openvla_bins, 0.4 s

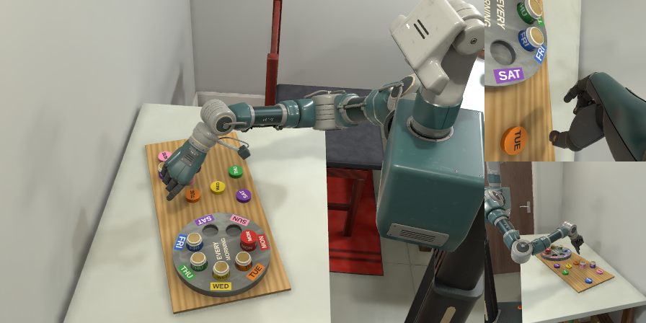R -166 69 1399, -37 53 76, -46 61 -65, 34, tips 15 13 125, 15 80 125, 6 44 74, -10 40 66, -22 39 59. Base. Camera 1110, 1 -72 -69

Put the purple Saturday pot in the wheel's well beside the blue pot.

103 86 177 128 127 127 91 128 128 128 128 128 128 128 128 128 128 128 128 128 128 128 128 128 128
